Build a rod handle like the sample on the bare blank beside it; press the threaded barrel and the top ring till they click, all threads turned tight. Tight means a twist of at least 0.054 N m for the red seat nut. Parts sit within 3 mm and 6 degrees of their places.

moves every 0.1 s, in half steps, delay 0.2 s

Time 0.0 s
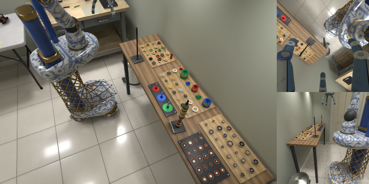C554 R455630504500600500437500578142t500418647i571541647m429541647e383591474

hold
R500494500
R500480500e500482500
R500464500e500464500
R500454500e500454500
R500454500e500456502
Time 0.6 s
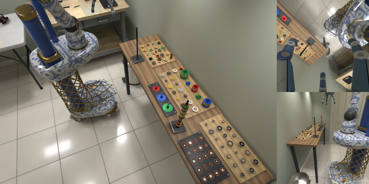C554 R455627504500600500437500578142t500418647i571541647m429541647e384590474

R500462500e500458500
R500478500e500470498
R500492500
hold
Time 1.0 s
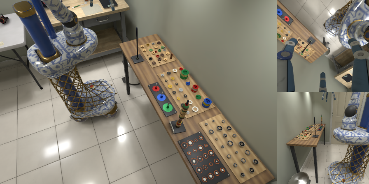C554 R455618504500600500437500578142t500418647i571541647m429541647e383580475

hold
hold
hold
B500498500
B500494500
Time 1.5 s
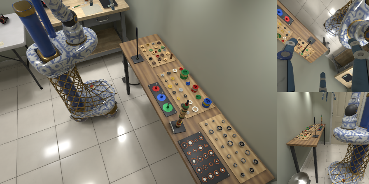C554 R455618504500600500437500578142t500418647i571541647m429541647e383579474

B500487500
B500480500
B500474500
B500468500
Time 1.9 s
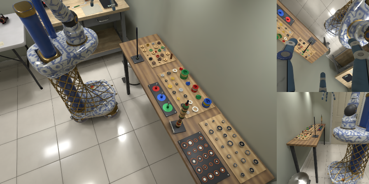C554 R457617502500600500437501578142t500418647i571541647m429541647e385579472

B500463500
B500458499
B500454499
B500451500
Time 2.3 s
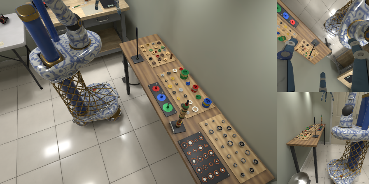C554 R465617492500600500437501578142t500418647i571541647m429541647e393579462

B500449500
B500447500
B500446500
B500446500
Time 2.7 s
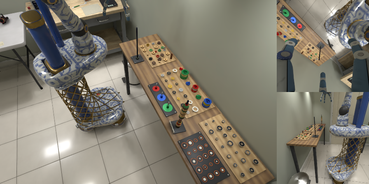C554 R480618474500600500437501578142t500418647i571541647m429541647e406579447

B500447499
B500449499
B500451500
B500454500
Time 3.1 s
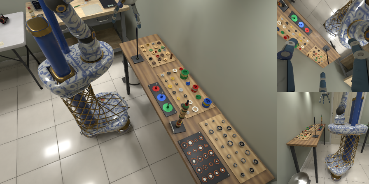C554 R494618456500600500437500578142t500418647i571541647m429541647e421579429

B500459500
B500464500
B500469500
B500474500
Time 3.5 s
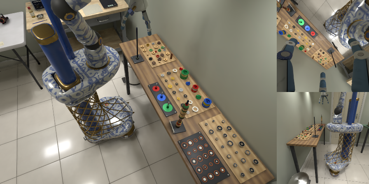C554 R505618443500600500437500578142t500418647i571541647m429541647e433579414

B500481500
B500488500
B500494500
hold
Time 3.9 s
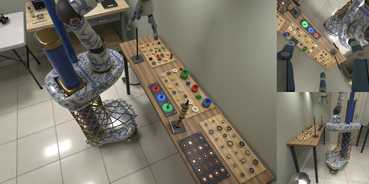C554 R513618434500600500437500578142t500418647i571541647m429541647e440579405

hold
hold
E506500
E527500
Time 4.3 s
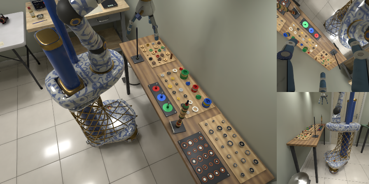C554 R513618433500600500437500578142t500418647i571541647m429541647e441579404

E559501
E589501
E605502
E599502
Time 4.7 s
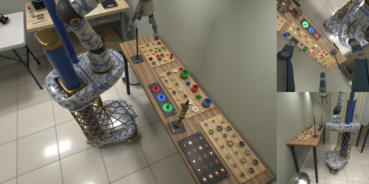C554 R513618433500600500437500578142t500418647i571541647m429541647e441579404

E573501
hold
hold
hold
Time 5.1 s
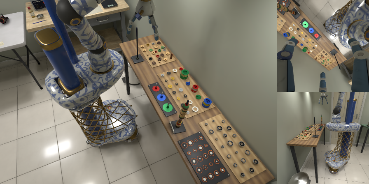C554 R513618433500600500437500578142t500418647i571541647m429541647e441579404

hold
hold
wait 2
R502506505500506500500t500506500i495497500m505497500
R503512511500512500500t500512500i490494500m510494500
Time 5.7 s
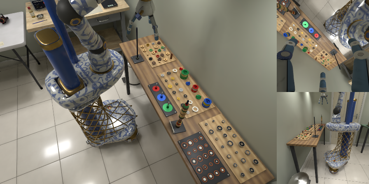C554 R513618433500600500437500578142t500418647i571541647m429541647e441579404

R503518515500516500500t500511500i490494500m510494500
R503522520500520500500t500509499i491495499m509495499
R505528525500526500500t500506500i491495500m509495500
R507532531500532500500t500505500i490495500m510495500
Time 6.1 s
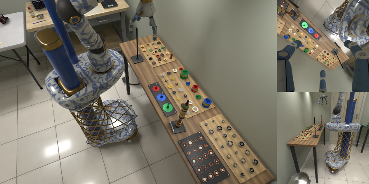C554 R514621436500600500444501583123t500430647i560535647m440535647e441578406

R507536535500536500500t500506500i490494500m510494500
R507538535500538500500t500507500i490494500m510494500
R507540538500538500500t500508500i490494500m510494500
R507540538500538500500t500508500i490494500m510494500
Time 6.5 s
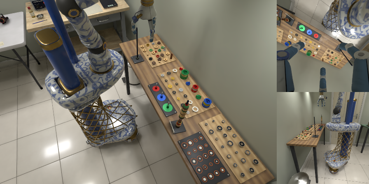C554 R515627441500600499462501593104t500437647i550529647m450529647e441575412

R507540538500536500500t500508500i490494500m510494500
R507540535501536498500t500508500i490494500m510494500
R508540536501538498500t500508500i489494500m511494500
R508540536500538500500t500511500i489494500m511494500
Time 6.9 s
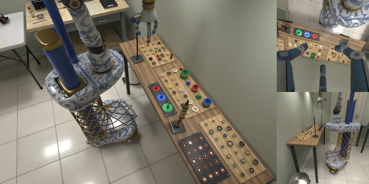C554 R517636450499600499492501600076t500448647i537521647m463521647e442571420

R507540538500538500500t500512500i495497500m505497500
R507540535500538500500t500512500i495497500m505497500
R507540533500538500500t500512500
R508540536500538500500t500502500i495497499m505497499
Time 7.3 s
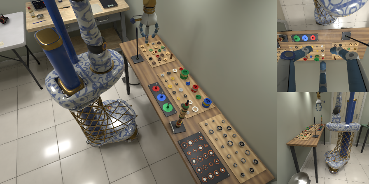C554 R518645458499600499521502598051t500461647i527516647m473516647e444568429

R510540537501538498500t500505498i490494497m510494497
R509540534501538498500t500504500i500500499m500500499
R507540533500536500500t500506499i496498499m504498499
R508540536500536500500t500502501i505503502m495503502
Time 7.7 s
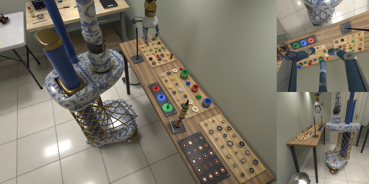C554 R520654465499600499547502588035t500469646i520511645m480511645e448566439

R508540536500538500500
R509540534500538500500i504502501m496502501
R509540534501538498500
R508542536501538498500
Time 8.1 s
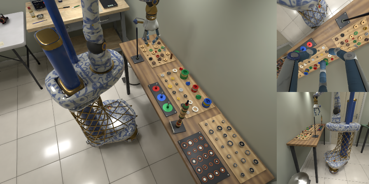C554 R522662472498600498567502574037t500472647i522513647m478513647e452566450

R508542536500538500500
R510542537500538500500
R510542537501536498500e518514557
R507542538501536498500e515516558
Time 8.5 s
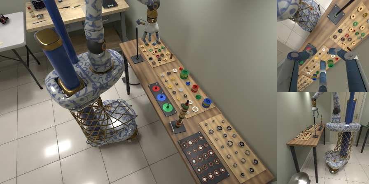C554 R524672481498600498587503550040t500472647i524514647m476514647e457568462

R506542539501538498500
R507542538502538501500
R507542538503538499500
R506542539501536498500
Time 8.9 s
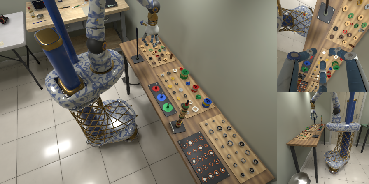C554 R526681489498600499597502524040t500472647i524514647m476514647e461571474

R506544541501536498500
R505546543500538500500
R505546541501538498500
R505546543501538498500
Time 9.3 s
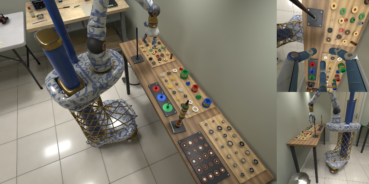C554 R527691498498600500600502496040t500472647i524514647m476514647e465577485

R502548544501538498500
R502552544501536498500
R501552541501534498500
R501552537501534498500e505542546
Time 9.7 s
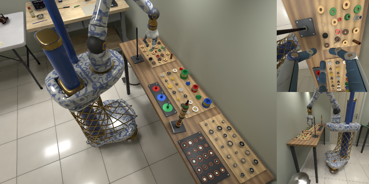C554 R528699506499600500596501472040t500472647i524514647m476514647e468584496

R502552526501528498500
R499552515501522498500
R499542502
R499532493
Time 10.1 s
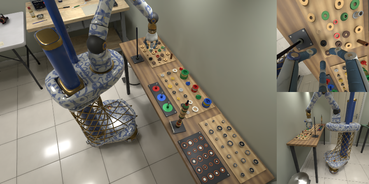C554 R528712514499600500586500448040t500472647i524514647m476514647e469593506

R499520488500500500500
R499512493
R500506496
hold
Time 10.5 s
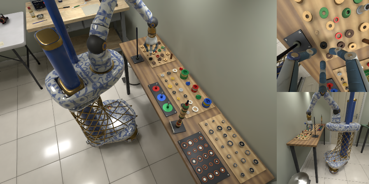C554 R528719513500600500584500445040t500472647i524514647m476514647e472597508

hold
hold
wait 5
R502516501
R503536504
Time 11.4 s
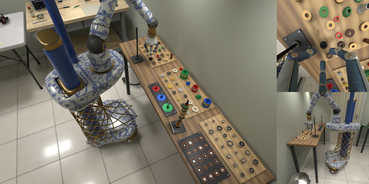C554 R528719512500600500584500445040t500472647i524514647m476514647e473597508

R504548505
R503552504
R502550501
R500544500
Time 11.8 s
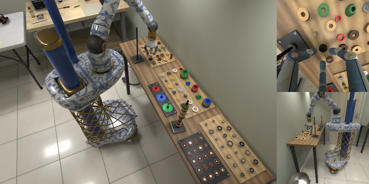C554 R529727513500600500584500445040t500472647i524514647m476514647e476601510

R500532500
R500522500
R500512500
hold
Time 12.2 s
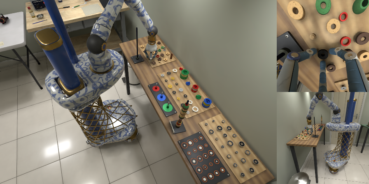C554 R529735513500600500584500446040t500472647i524514647m476514647e481607511

hold
R500500500t500506500i495497500m505497500
R500498500t500512500i490494500m510494500
Rt500513500i489494500m511494500
Ri489494500m511494500
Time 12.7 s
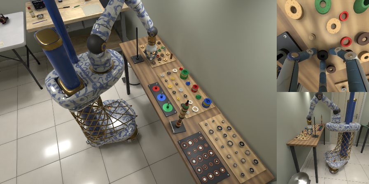C554 R529736513500600500584500445038t500473647i524514647m476514647e481608512

Rt500503498i495497497m506497497
Rt500507495i489494493m511494493
Rt500511493i485492490m515492490
hold
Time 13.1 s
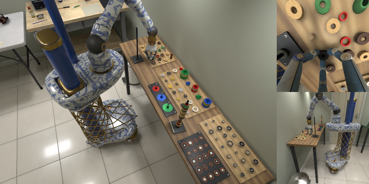C554 R529736513500600500584500446026t500480649i519511649m481511649e481607511

R500498500
R500486500
R498470499i486493493
R496452500e472472497
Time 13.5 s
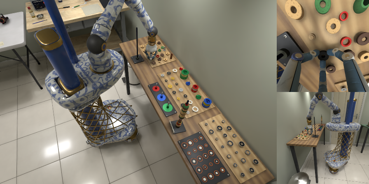C554 R529736513500600500584500446025t500481646i518510646m482510646e481608512

R495440502
R488424505500498500500
R484412505
R479400509500496500500
